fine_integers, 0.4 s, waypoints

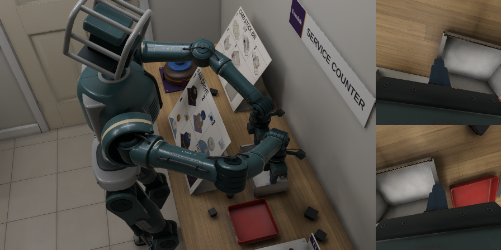R 507 -255 942, 0 -9 -100, 0 -100 9, 0. L 508 -68 942, -1 9 -100, 0 -100 -9, 0. Base. Camera 104 -1014 2153, 10 67 -74, 98 -20 -5
50748,-25546,94215,30500,-32,66,0,50824,-6810,94232,-30538,-7,83,0,0,0,0

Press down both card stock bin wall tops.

50793,-25533,92239,30503,-35,44,0,50815,-6823,92177,-30537,9,99,39,6,-4,0
